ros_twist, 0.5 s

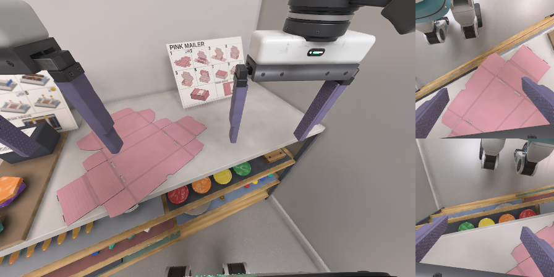R 348 -133 226, 0 0 -100, 0 100 0, 128. L 308 211 254, 0 0 -100, 0 100 0, 128. Base. Camera 151 -3 422, 70 -3 -72, -4 -100 0

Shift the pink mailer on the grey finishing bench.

right_twist: {linear: {x: 0.000, y: 0.000, z: 0.000}, angular: {x: 0.00, y: 0.00, z: 0.00}}
right_gripper: {position: 0.128}
left_twist: {linear: {x: 0.000, y: 0.000, z: 0.000}, angular: {x: 0.00, y: 0.00, z: 0.00}}
left_gripper: {position: 0.128}
cmd_vel: {linear: {x: 0.000, y: 0.000}, angular: {z: 0.487}}
